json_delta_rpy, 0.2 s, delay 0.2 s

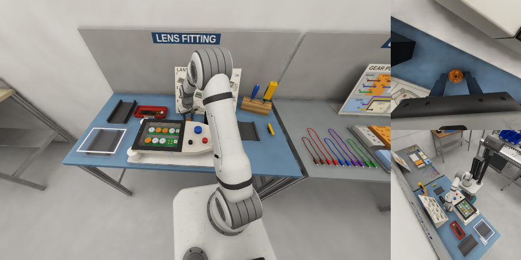R 614 99 1, 0 0 -100, -32 95 0, 44. Base. Head -8 51. Camera -1 140 641, 62 -9 -78, -14 -99 0

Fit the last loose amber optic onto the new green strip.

{"arm": {"position": {"x": -0.3, "y": 0.2, "z": -0.3}, "grip": 0.34}}
